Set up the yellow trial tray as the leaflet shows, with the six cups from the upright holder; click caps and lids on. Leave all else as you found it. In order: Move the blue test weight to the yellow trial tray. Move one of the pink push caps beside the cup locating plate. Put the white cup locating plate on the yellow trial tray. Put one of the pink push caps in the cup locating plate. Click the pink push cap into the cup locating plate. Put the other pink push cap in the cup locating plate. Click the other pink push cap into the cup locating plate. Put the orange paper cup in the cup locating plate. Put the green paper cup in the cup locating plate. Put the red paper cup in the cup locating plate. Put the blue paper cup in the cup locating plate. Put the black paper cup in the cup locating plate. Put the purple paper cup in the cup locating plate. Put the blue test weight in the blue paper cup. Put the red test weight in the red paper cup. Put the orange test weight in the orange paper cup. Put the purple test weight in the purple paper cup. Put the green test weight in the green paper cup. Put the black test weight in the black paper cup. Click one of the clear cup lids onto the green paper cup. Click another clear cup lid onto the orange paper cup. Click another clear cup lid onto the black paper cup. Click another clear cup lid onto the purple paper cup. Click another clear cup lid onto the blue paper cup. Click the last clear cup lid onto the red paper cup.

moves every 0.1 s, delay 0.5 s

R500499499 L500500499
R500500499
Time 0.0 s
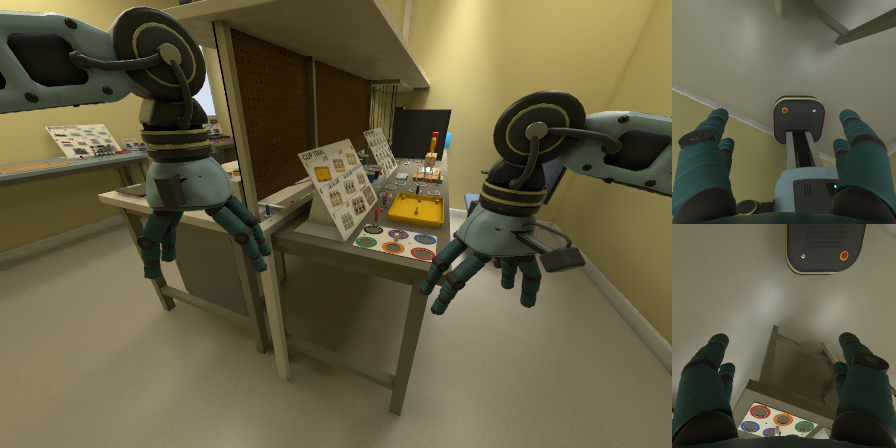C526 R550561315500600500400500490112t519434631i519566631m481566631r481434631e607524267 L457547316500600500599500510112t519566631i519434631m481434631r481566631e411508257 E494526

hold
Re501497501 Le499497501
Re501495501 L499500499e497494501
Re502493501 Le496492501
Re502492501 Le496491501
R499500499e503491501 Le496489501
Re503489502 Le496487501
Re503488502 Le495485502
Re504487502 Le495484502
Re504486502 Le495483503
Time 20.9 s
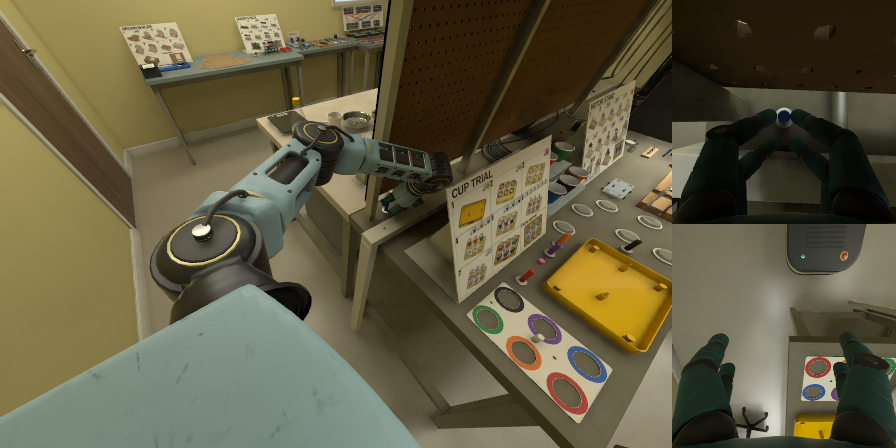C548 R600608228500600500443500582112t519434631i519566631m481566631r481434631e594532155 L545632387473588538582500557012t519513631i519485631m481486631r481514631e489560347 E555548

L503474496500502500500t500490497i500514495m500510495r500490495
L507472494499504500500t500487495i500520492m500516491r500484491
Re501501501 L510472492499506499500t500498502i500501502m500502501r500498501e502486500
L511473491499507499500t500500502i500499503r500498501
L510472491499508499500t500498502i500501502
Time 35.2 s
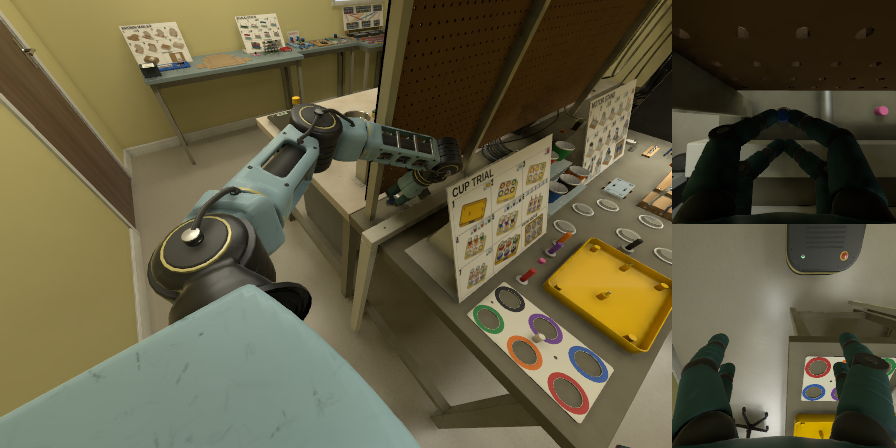C548 R600607228500600500443500582112t519434631i519566631m481566631r481434631e594532154 L547621385475589539585500553007t519510630i519487631m481495630r481506630e488553347 E555548

L498476485497515499500
L494480484498515499500
L488486480498516499500e476491503
L483489476498517500500e471494503
L479494470498518500500e468496502
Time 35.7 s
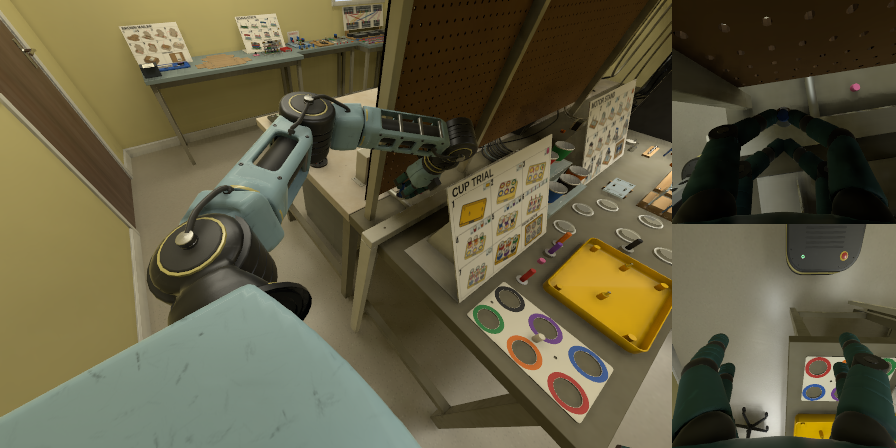C548 R600607228500600500443500582112t519434631i519566631m481566631r481434631e594532154 L551610381483591539592500538007t519510630i519487631m481495630r481506630e486549348 E555548

L476497466498517500500e467503502
L477502464498514500500e470505501
L479504463498511501500e477505500
L483507461499508501500e487502499
L487508458500507501500t500489496i500520490
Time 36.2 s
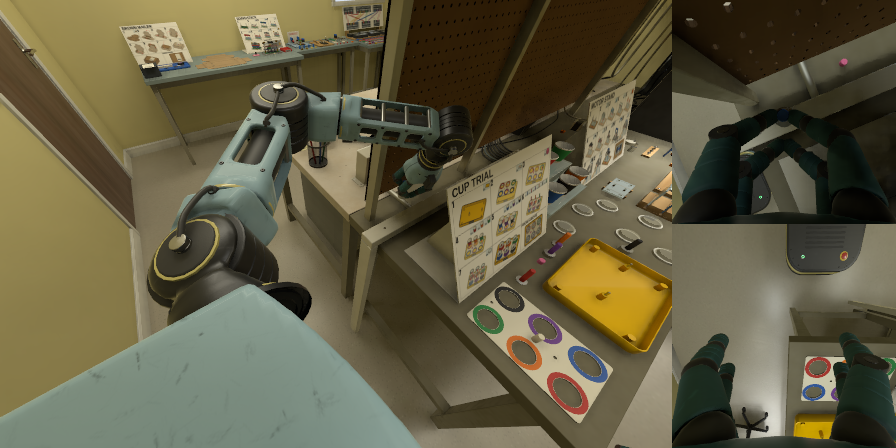C548 R600608228500600500443500582112t519434631i519566631m481566631r481434631e594532155 L548603372495592539599500514007t519510630i519487631m481495630r481506630e476545349 E555548

L492509454500505500500
L495510450500505500500
L500510447500504500500
L506510446501503501500
L512509449501502501500
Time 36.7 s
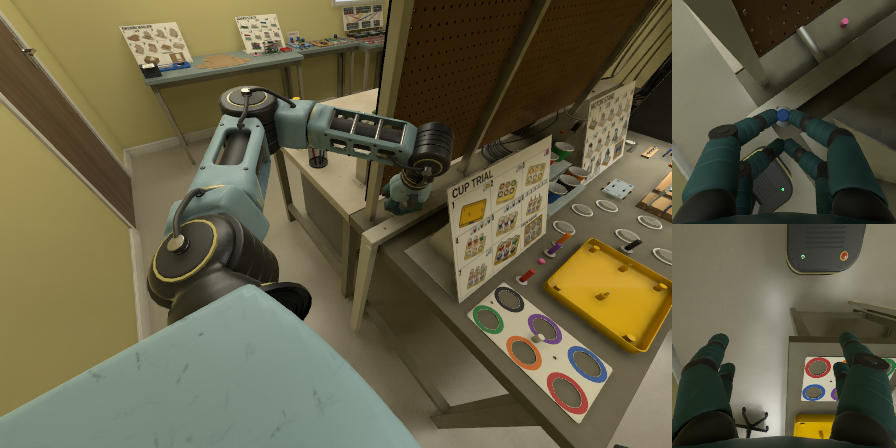C548 R600608228500600500443500582112t519434631i519566631m481566631r481434631e595532155 L539604356502592539600500495007t519510630i519487631m481495630r481506630e463547349 E555548

L516507452
L521506455501501500500e550497493
L525505457501501499500e553496488
L531504459501500499500
L536503461501499499500
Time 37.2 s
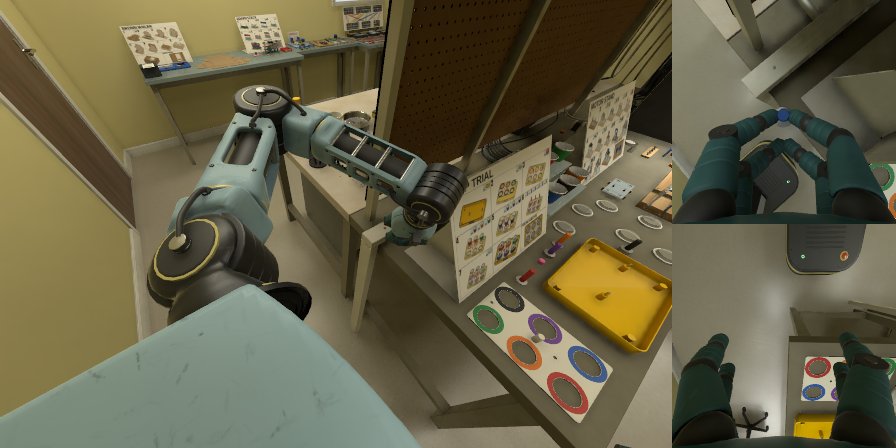C548 R600607228500600500443500582112t519434631i519566631m481566631r481434631e595532155 L539608335505591540599500488007t519511631i519488630m481495630r481506630e469547350 E555548

L539502463502498499500
L541500466502497499500
L542499469502496499500
L541497473502495499500
L536497477502495499500
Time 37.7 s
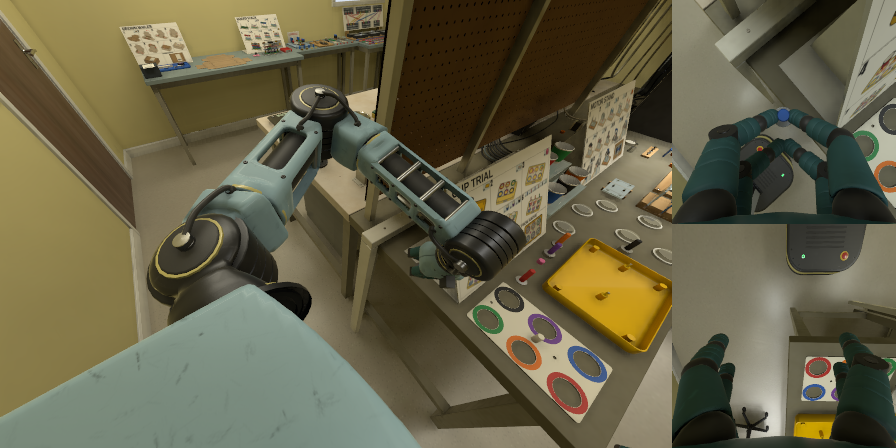C548 R600608228500600500443500582112t519434631i519566631m481566631r481434631e594532155 L552611314505590542599501487007t519511631i519488630m481495630r481506630e497545344 E555548

L529497483502495499500
L518497490
L508498496
hold
hold
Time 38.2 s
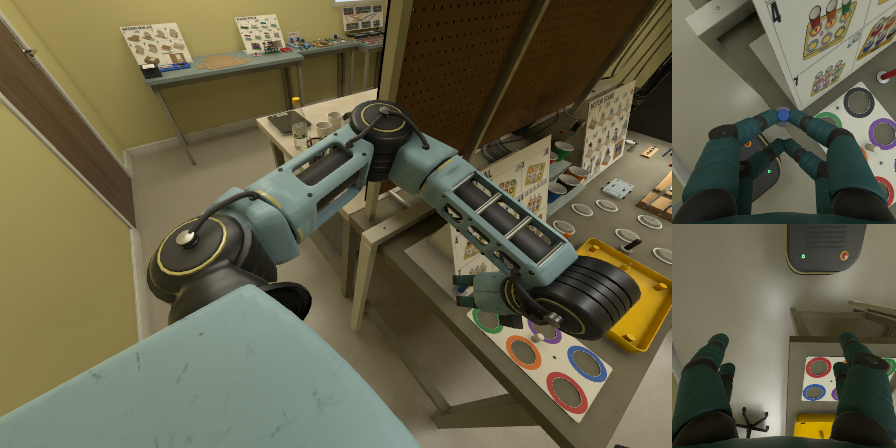C548 R600608228500600500443500582112t519434631i519566631m481566631r481434631e594532155 L568611301502589545600501493007t519511631i519488630m481495630r481506630e514547333 E555548

L498499501500500499500
L499499500
hold
B500500499
B504499491
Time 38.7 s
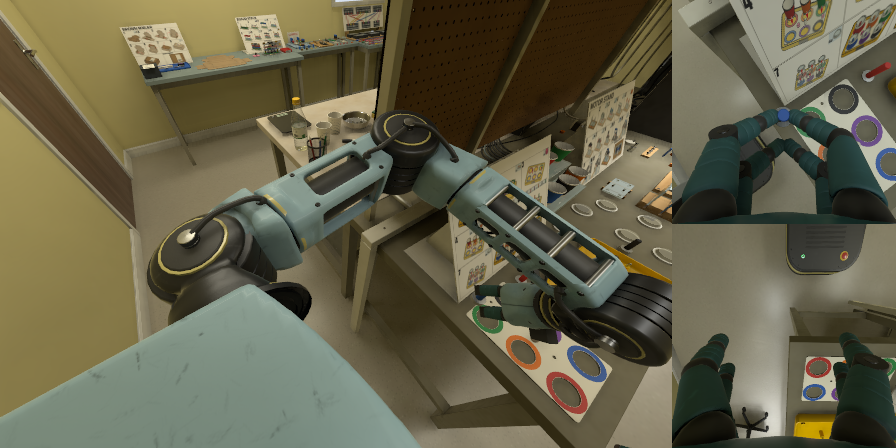C548 R600608228500600500443500582112t519434631i519566631m481566631r481434631e594532155 L575610298501588547600501497007t519511631i519488630m481495630r481506630e521547325 E555548

B510498476
B517496459
B523494446
B527493437
B528493432
B528493433
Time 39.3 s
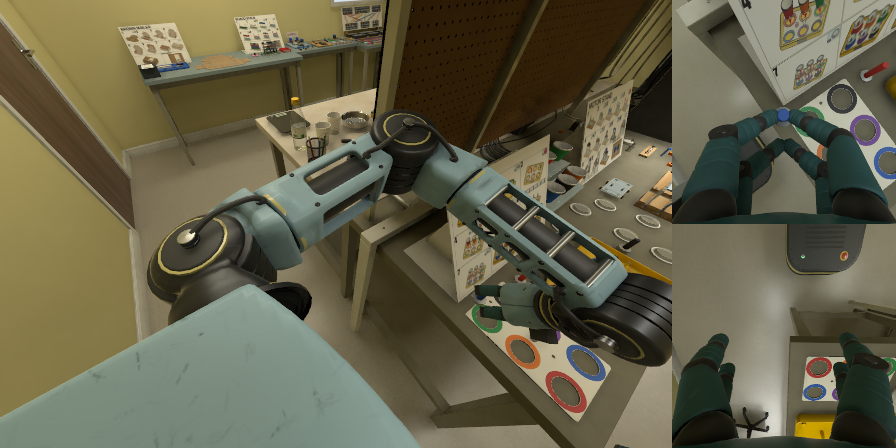C548 R600608228500600500443500582112t519434631i519566631m481566631r481434631e595532155 L575610298502588547600500497007t519511631i519488630m481495630r481506630e522547325 E555548

B525494439
B521495450
B515496464
B508498481
hold
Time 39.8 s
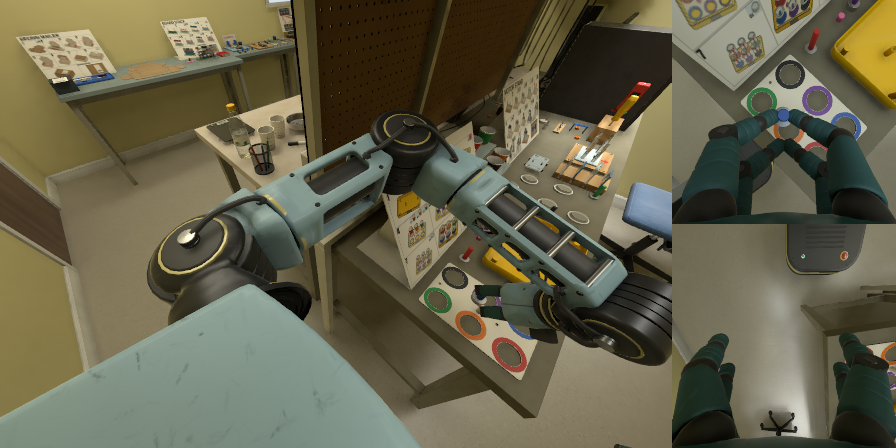C548 R600608228500600500443500582112t519434631i519566631m481566631r481434631e593532153 L575610298501588547600500497007t519511631i519488630m481495630r481506630e525547325 E555548

hold
hold
hold
hold
hold
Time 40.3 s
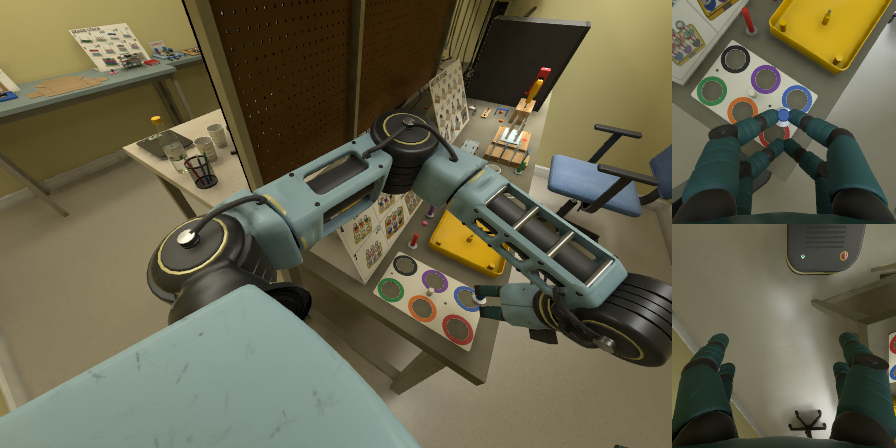C548 R599608228499600500443500582112t519434631i519566631m481566631r481434631e593532155 L574610298501588547600500497007t519511631i519488630m481495630r481506630e520547326 E555548

hold
L498499502
L499500512500499500500
L499502524500497500500
L500506536500495500500
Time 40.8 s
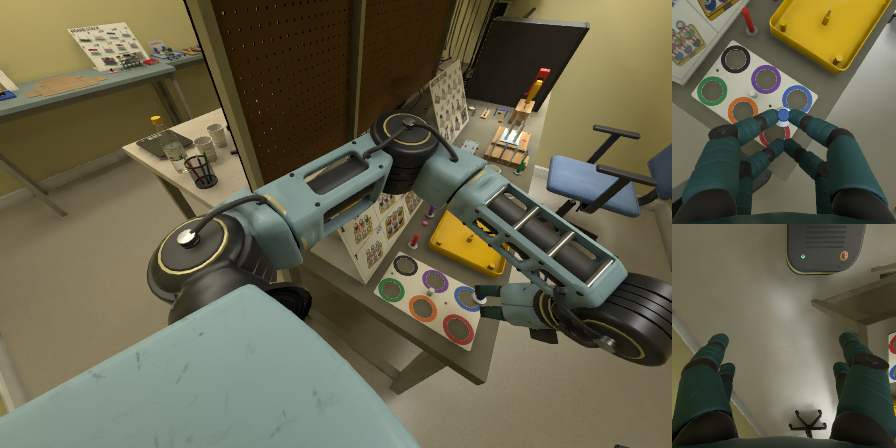C548 R600608228500600500443500582112t519434631i519566631m481566631r481434631e594532155 L575610298501588547600500497007t519511631i519488630m481495630r481506630e521547325 E555548

L501510543500493499500
L502513546500492499500t500488495i500519491
L503516545501491500500
L505519542501490500500
L506522539501490500500
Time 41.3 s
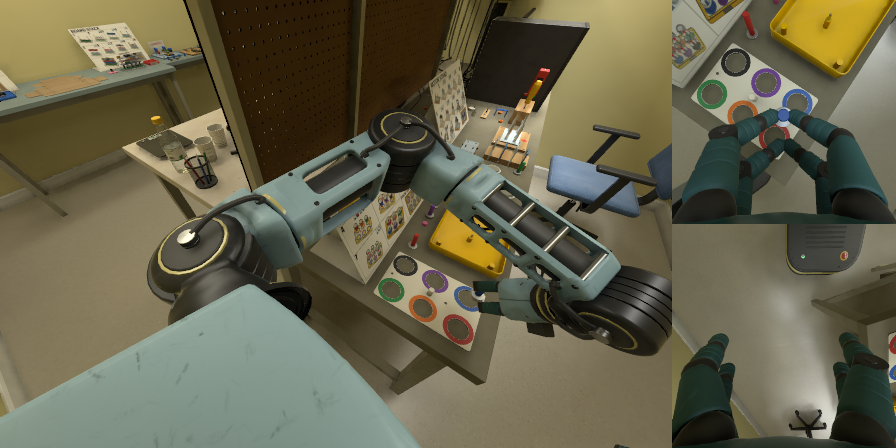C548 R600608229500600500443500582112t519434631i519566631m481566631r481434631e594532155 L575611301501588547600500498007t519511631i519488630m481495630r481506630e520547327 E555548

L506523534500490499500
L505524527500491499500
L504523518
L502522509
L500518503
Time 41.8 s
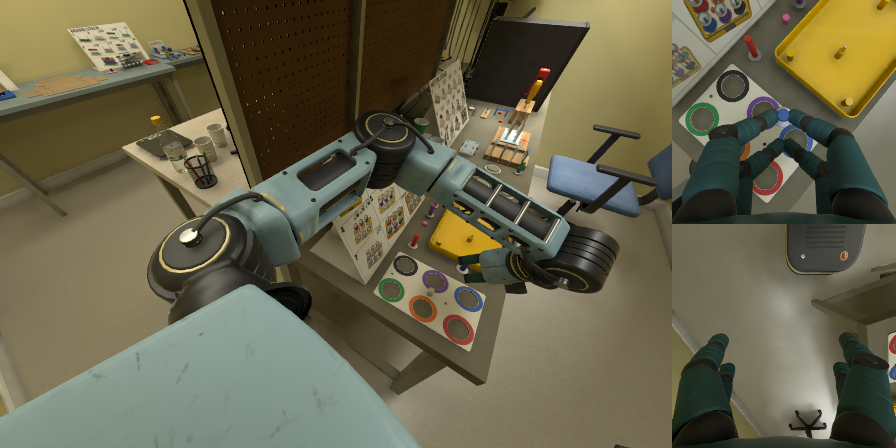C548 R600608228500600500443500582112t519434631i519566631m481566631r481434631e594532155 L577617320495588546599500511007t519511631i519488630m481495630r481506630e515551332 E555548

L499515501
L499512500
L499509500
L499505500
hold
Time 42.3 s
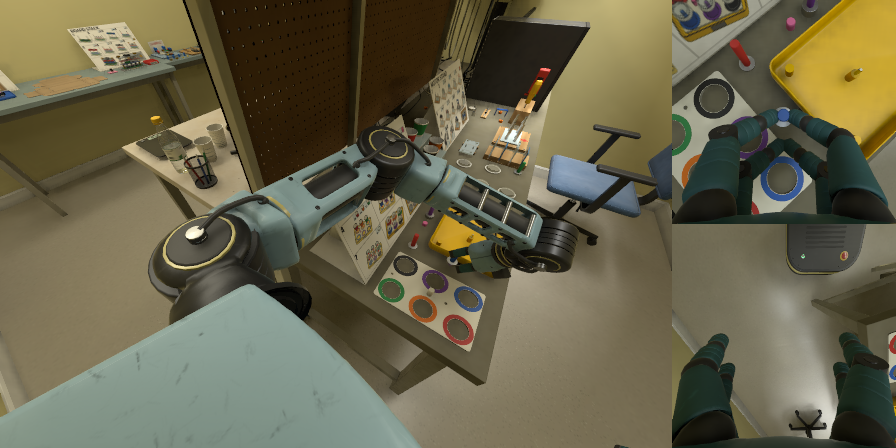C548 R600608228500600500443500582112t519434631i519566631m481566631r481434631e594532155 L579627331489588545598500522007t519511631i519488630m481495630r481506630e516556331 E555548

hold
Lt500491496i500514494m500513493r500487493
L499501500t500497499i500505498m500504498r500496498
Lt500501500i500499500m500499500r500501500
Lt500503500i500497500m500497500r500503500
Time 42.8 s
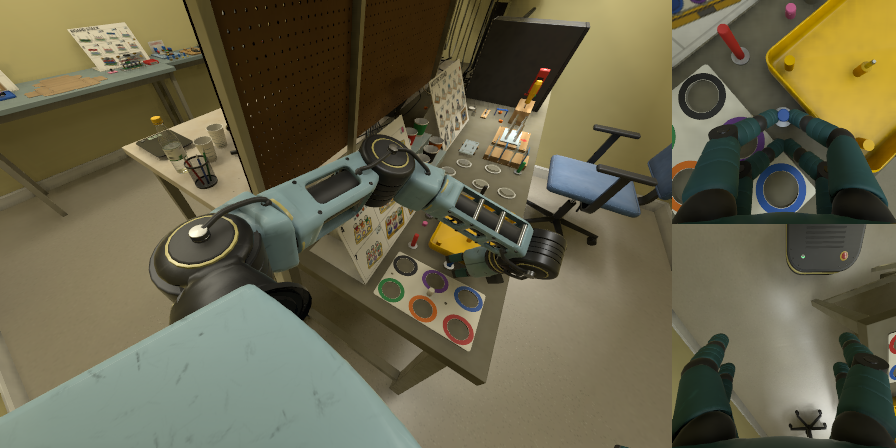C548 R600608228500600500443500582112t519434631i519566631m481566631r481434631e594532155 L579633332490588546598500522007t519511631i519488630m481495630r481506630e516559331 E555548

Lt500505500i500496500m500495500r500505500
Lt500511500i500490500m500487500r500512500
Lt500508500
Lt500504500i500497500r500509500
Lm500495500
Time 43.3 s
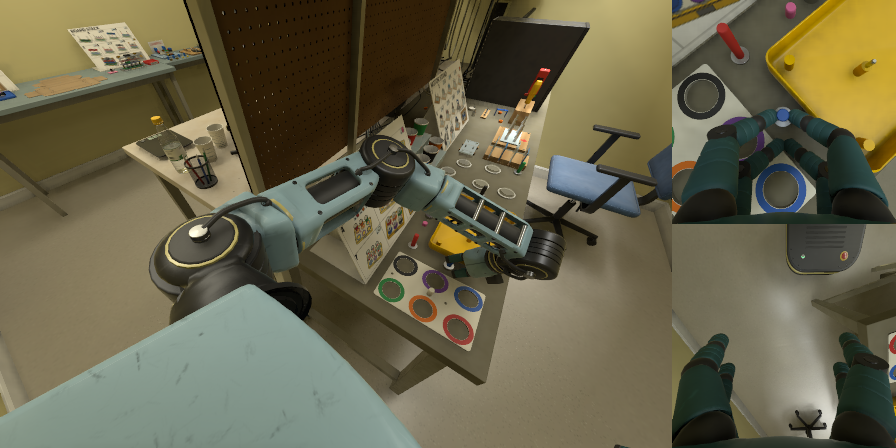C548 R600608228500600500443500582112t519434631i519566631m481566631r481434631e594532155 L580633332490588546598500522010t519512631i519486631m481493631r481507630e517559331 E555548

Lr500502500
hold
hold
hold
hold
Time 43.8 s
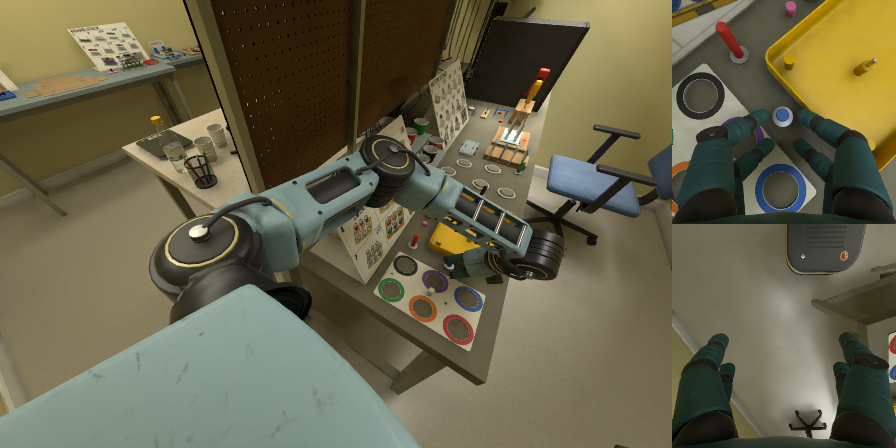C548 R600608228500600500443500582112t519434631i519566631m481566631r481434631e594532155 L579633332490588546598500522028t519521631i519477631m481481631r481519630e516559331 E555548

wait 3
L498499500
L498497500
L499490500
L499483501
L497478504500499500500
L494476508499498500500
L491473514498498500500
L489471518497497500500
L486469524497497499500
L485467527497497499500
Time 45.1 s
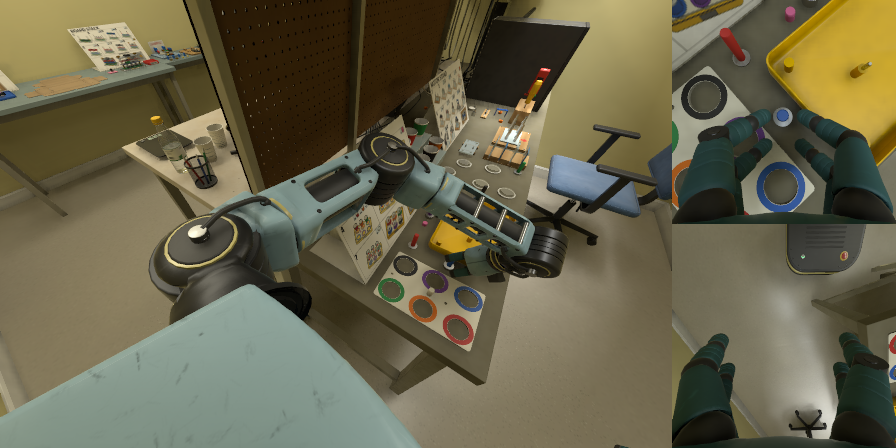C548 R600608228500600500443500582112t519434631i519566631m481566631r481434631e594532155 L579630332490588546598500522026t519521631i519479631m481479631r481520630e516558331 E555548

L484467529497497499500
L483468529497497500500
L483469529496496500500
L482470530497496499500
L481471531497497499500
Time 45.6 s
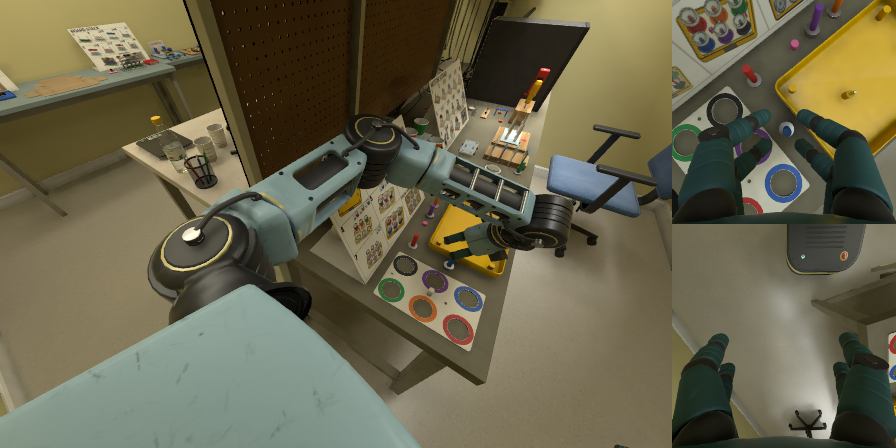C548 R600608228500600500443500582112t519434631i519566631m481566631r481434631e594532155 L576619338489590543597500525026t519521631i519479631m481479631r481520630e510552336 E555548

L480470533497497499500
L478469536497497499500
L476467538497497499500
L473465541498497499500
L471464544498496499500
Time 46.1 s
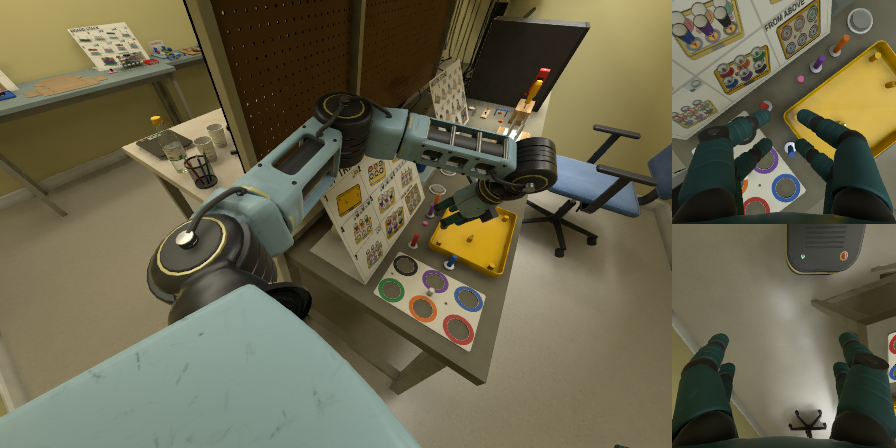C548 R600608228500600500443500582112t519434631i519566631m481566631r481434631e594532155 L569605351488592537595500530026t519521631i519479631m481479631r481520630e500546342 E555548

L469464545498495500500
L468465545499495500500
L468466543500494500500
L468469540500494500500e490489499
L468473537500493500500e493489499
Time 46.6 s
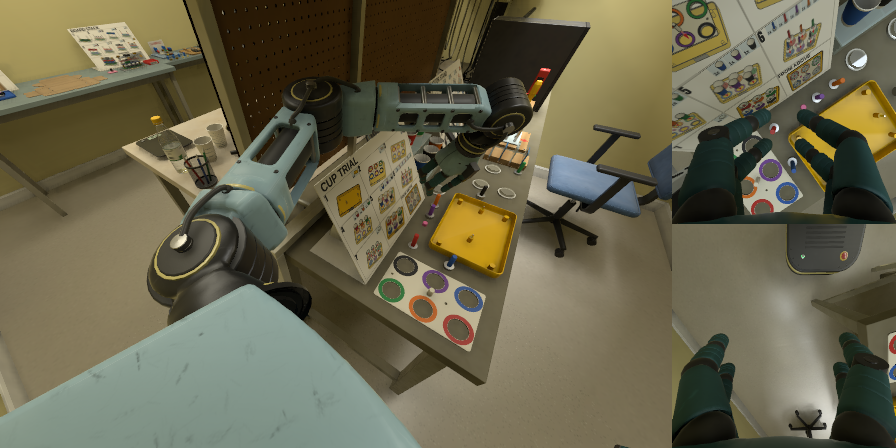C548 R600608228500600500443500582112t519434631i519566631m481566631r481434631e594532155 L560591367489594532594499534026t519521631i519479631m481479631r481520630e489542346 E555548

L469477534501493500500
L469481531501493501500
L471485527501493501500
L480491518
L490495508
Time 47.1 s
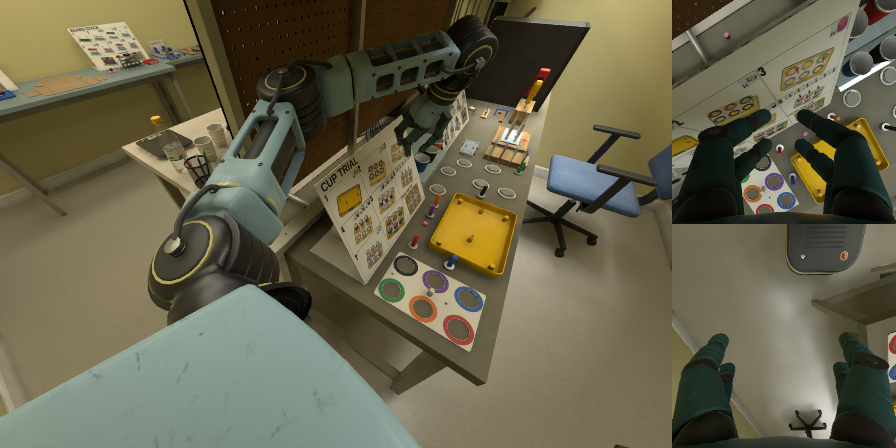C548 R600608228500600500443500582112t519434631i519566631m481566631r481434631e594532155 L546576387487595528591500541026t519521631i519479631m481479631r481520630e482538347 E555548

hold
hold
hold
L490499507501497500500
L480498515501495500500
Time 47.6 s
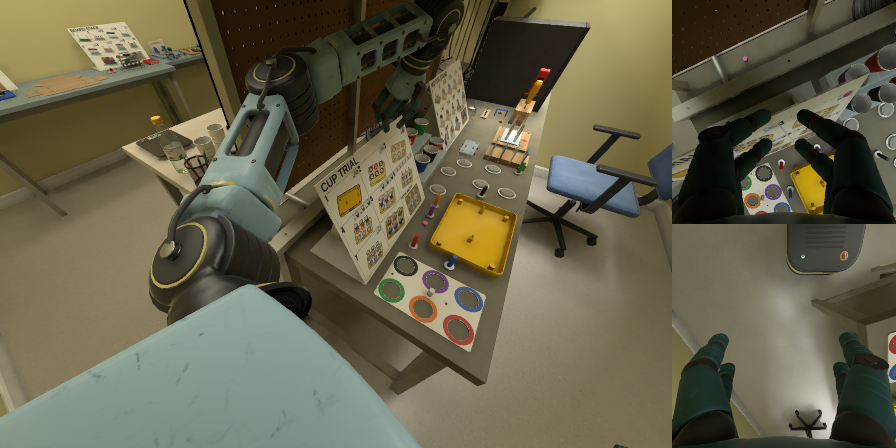C548 R600608228500600500443500582112t519434631i519566631m481566631r481434631e594532155 L534568400484595527586500550026t519521631i519479631m481479631r481520630e479536347 E555548

L473500520501493500500
L471503521501492500500
L470509520501491501500
L470515519501490501500
L469523518501489501500
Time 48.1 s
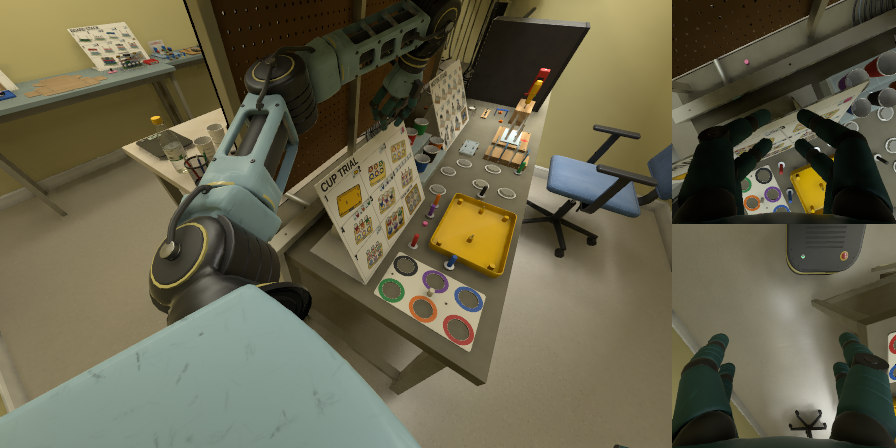C548 R600608228500600500443500582112t519434631i519566631m481566631r481434631e594532155 L532568401484595527586500551026t519521631i519479631m481479631r481520630e479536347 E555548

L468531517502487501500
L468540516502487502500
L469546513502487502500
L473547510502488502500
L476545507503490502500
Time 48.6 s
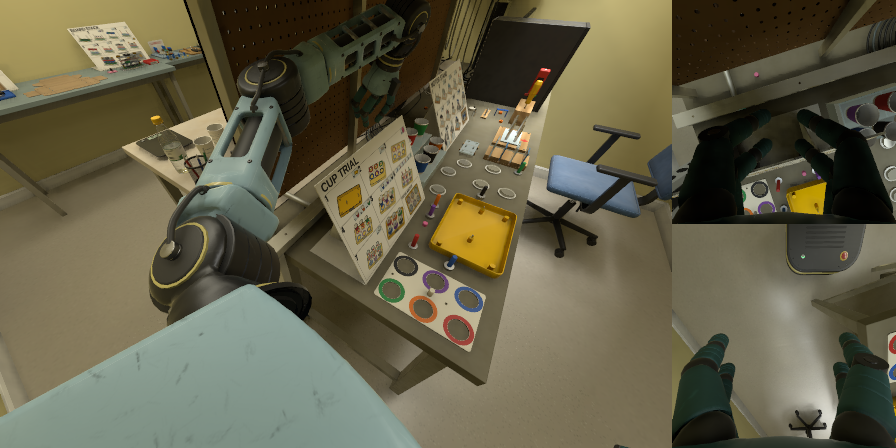C548 R600608228500600500443500582112t519434631i519566631m481566631r481434631e594532155 L520570411480594526579500562026t519521631i519479631m481479631r481520630e475537348 E555548

L479543503503492503500
L480541501502494503500
L481540499502495502500
L481538498502497502500
L482535496502498502500
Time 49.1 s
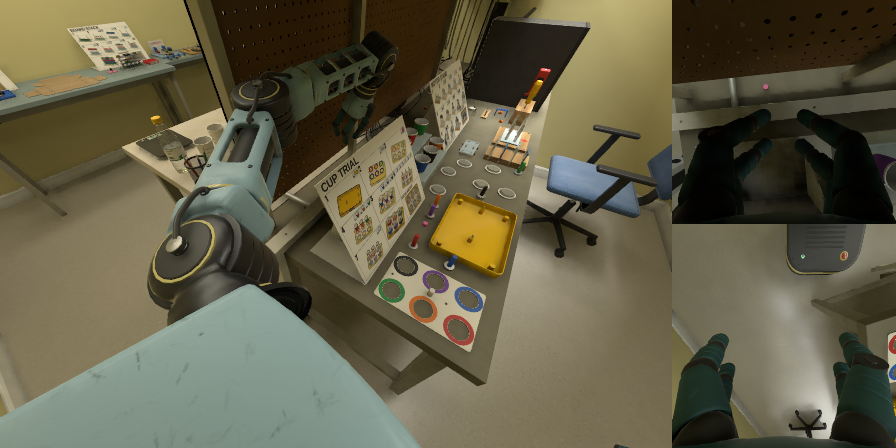C548 R600608228500600500443500582112t519434631i519566631m481566631r481434631e594532154 L507588418472593523565500576026t519521631i519479631m481479631r481520630e469544349 E555548

L482532495
L483529494501500501500
L484527495501500501500
L486524495501500502500
L488521495501501502500
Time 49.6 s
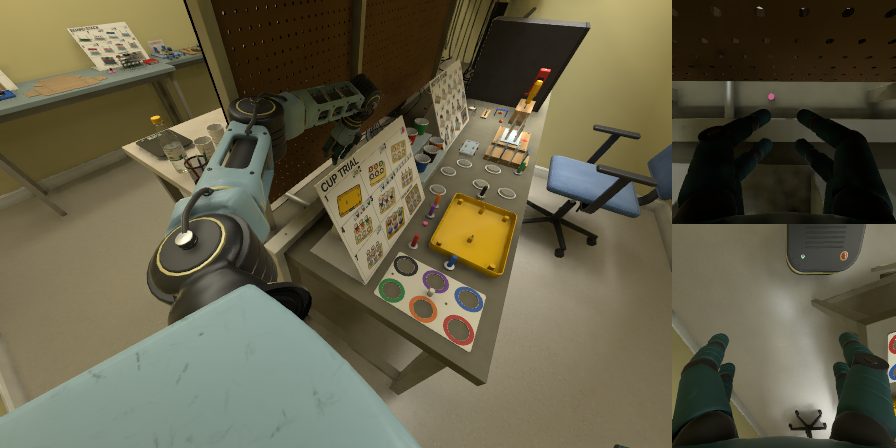C548 R600608228500600500443500582112t519434631i519566631m481566631r481434631e594532154 L498607419466591524558500582026t519521631i519479631m481479631r481520630e464551350 E555548

L491513496
hold
hold
hold
hold
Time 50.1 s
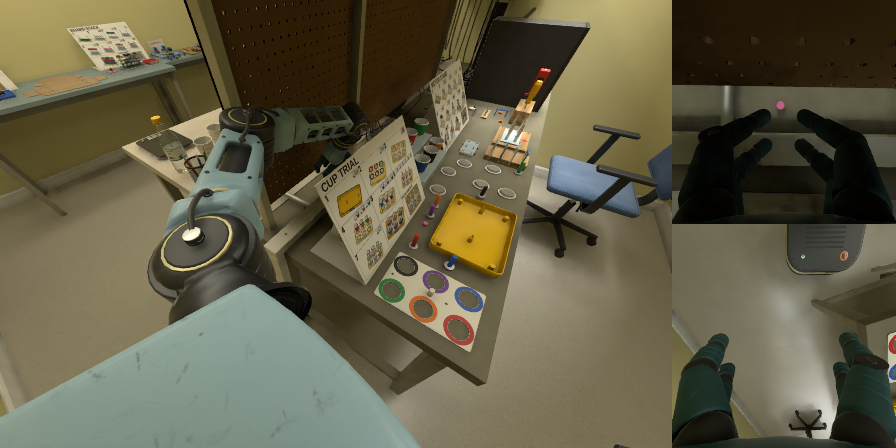C548 R600608228500600500443500582112t519434631i519566631m481566631r481434631e595532155 L491620418464590525557500582026t519521631i519479631m481479631r481520630e459555349 E555548

hold
L500499499
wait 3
L496505502502500502500
L493512505504500504500
L490518507505500507500e512504502
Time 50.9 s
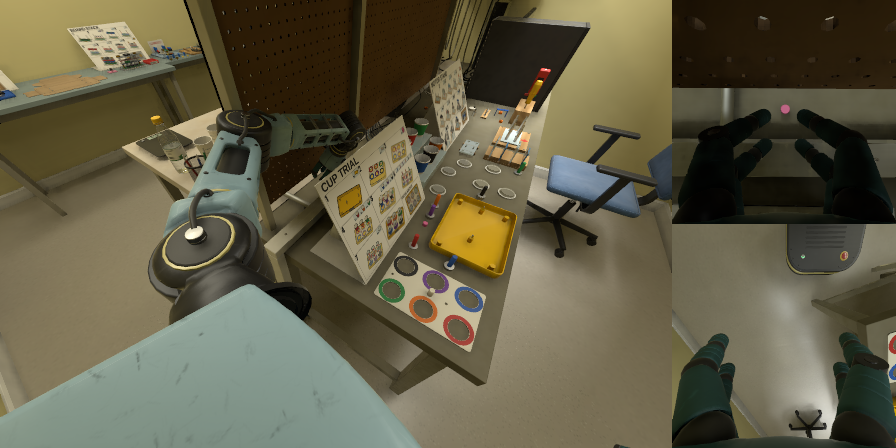C548 R600608228500600500443500582112t519434631i519566631m481566631r481434631e595532155 L489624417463589526558500582026t519521631i519479631m481479631r481520630e457556349 E555548

L490519508506500508500
L489517508508500510500
L489516507508500511500
L489514506508500510500
L490512505506500508500
L491509504505500506500
L492507504
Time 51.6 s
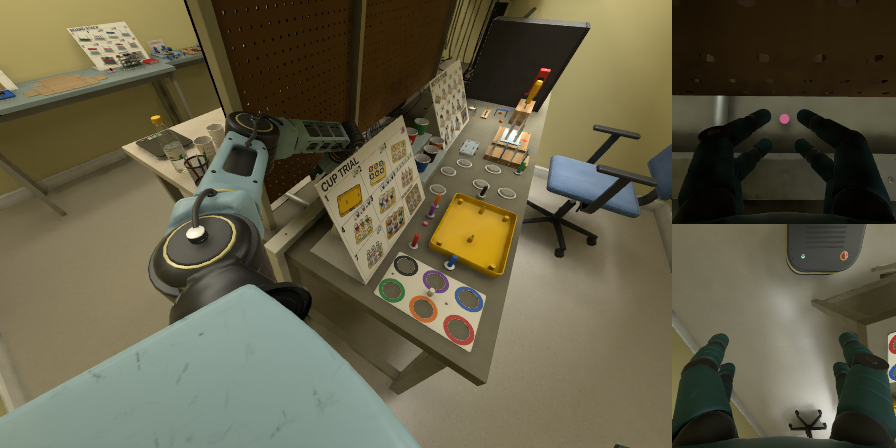C548 R600608228500600500443500582112t519434631i519566631m481566631r481434631e595532155 L486629420457585530558500582026t519521631i519479631m481479631r481520630e461557349 E555548

L495504502
hold
hold
hold
Lm500500501r500501501
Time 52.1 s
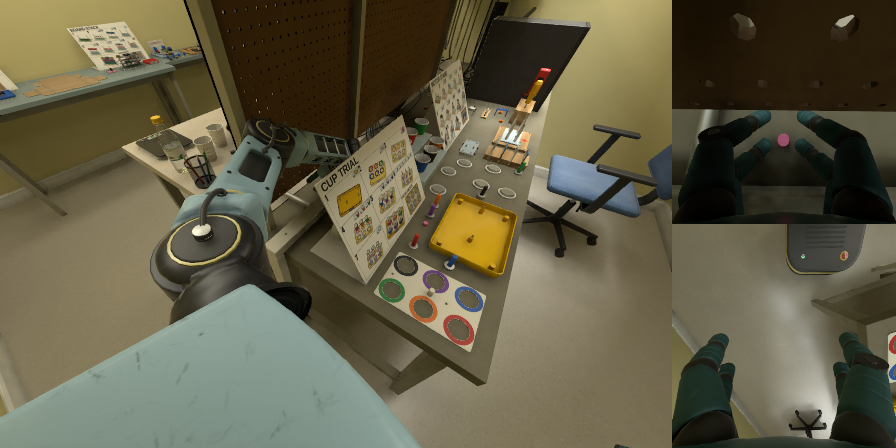C548 R600608228500600500443500582112t519434631i519566631m481566631r481434631e594532154 L481635423445575538557500582026t519521631i519479631m481479631r481520630e466561349 E555548

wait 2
L499501499t500496500i500504500m500505500r500495500
hold
Lt500495500i500504500m500505500r500495500
Lt500495500i500504500m500505500r500495500
Li500504500m500505500
Lt500499500i500501500m500502499r500498499
Lt500496499i500506499m500508498r500493498
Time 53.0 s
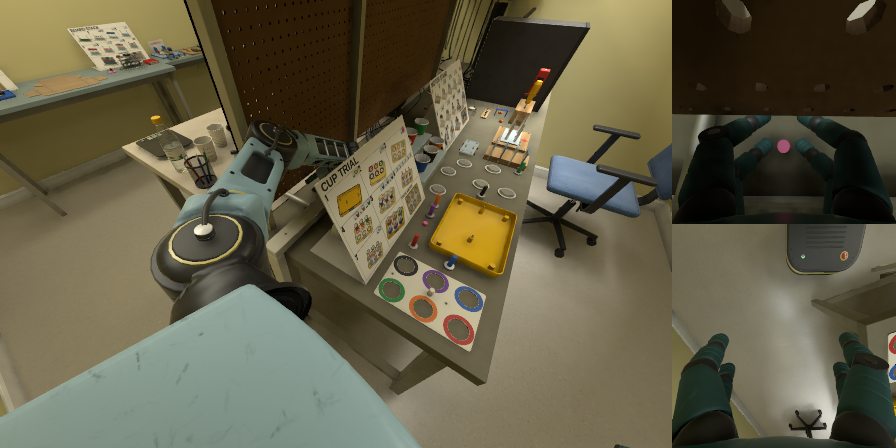C548 R600608228500600500443500582112t519434631i519566631m481566631r481434631e594532155 L480636424445573539557500582024t519520631i519479631m481480631r481520631e466562350 E555548

Lt500493497i500511496m500514495r500488495
Lt500490496i500515494m500518493r500484493
Lt500493497i500511495r500486494
L500501499t500506502i500493503m500502500r500501501
Lt500506503m500502501
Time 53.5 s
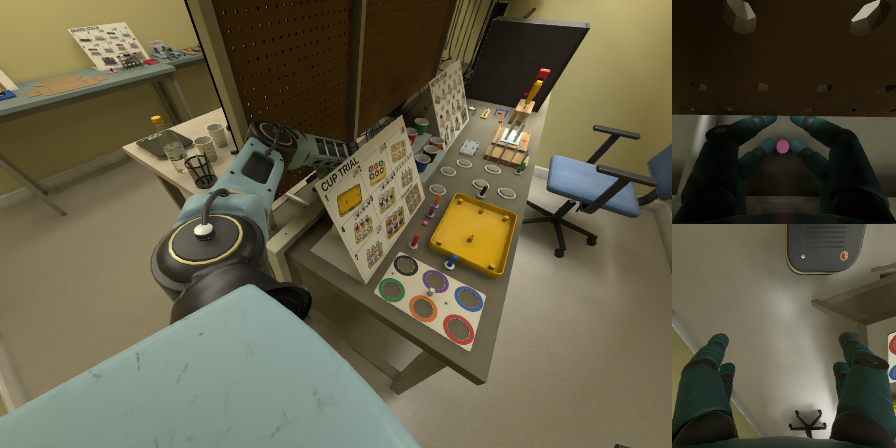C548 R600608229500600500443500582112t519434631i519566631m481566631r481434631e595532155 L480636424444573539557500582012t519514631i519485631m481483631r481514631e466562350 E555548

Lr500502501
hold
L501499499
L502496498m500502500r500499500
L504493497499500498500r500498500
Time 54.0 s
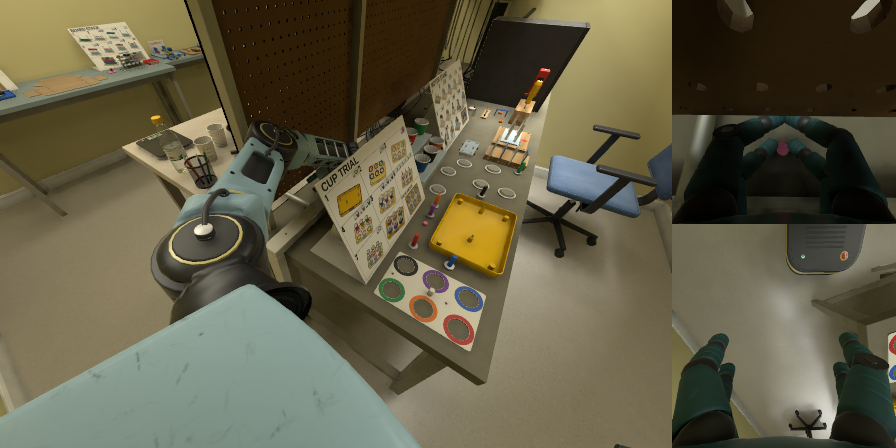C548 R600608228500600500443500582112t519434631i519566631m481566631r481434631e595532155 L480637424445573539557500582001t519510629i519492629m481486631r481513631e466562350 E555548

L505490496498500497500
L507488494497500495500m500503499r500497499
L508487492496500494500r500496499
L509486492495500492500
L510485492494500491500
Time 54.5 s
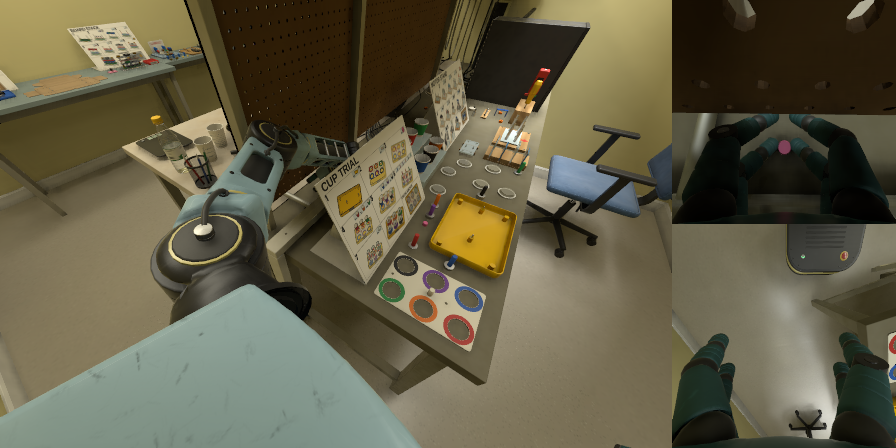C548 R600608228500600500443500582112t519434631i519566631m481566631r481434631e594532155 L480636423445574539557500582010t519513631i519487631m481486632r481515632e466561349 E555548

L510482492494500492500r500496499
L510481492494500493500m500503498r500496498
L509481492495500494500r500495498
L508483493496500495500
L505488495
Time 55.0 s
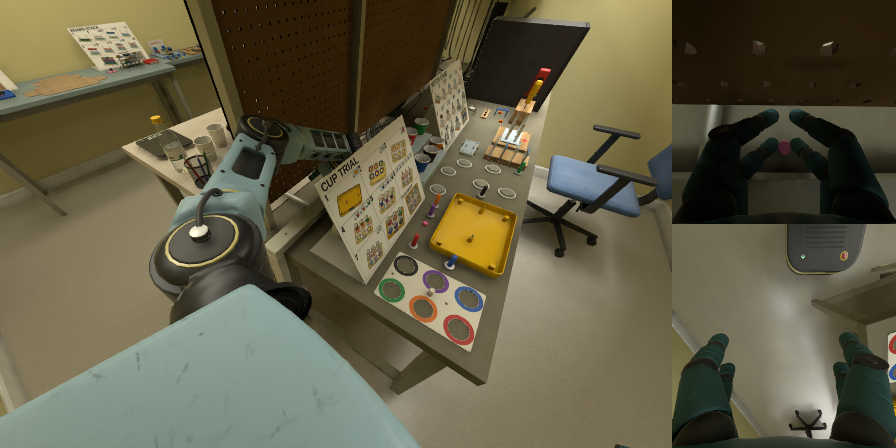C548 R600607228500600500443500582112t519434631i519566631m481566631r481434631e594532155 L484631421452580535558499582010t519513631i519487631m481486632r481515632e461558349 E555548

hold
hold
Lm500504498r500495498
hold
hold
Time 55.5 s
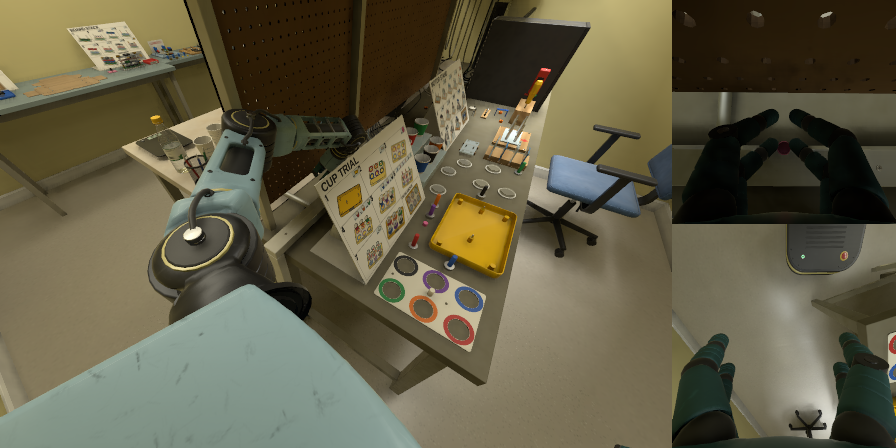C548 R600608228500600500443500582112t519434631i519566631m481566631r481434631e594532155 L488624418460587529558500582010t519513631i519487631m481486631r481514631e459556349 E555548

Lm500505499
hold
hold
hold
hold
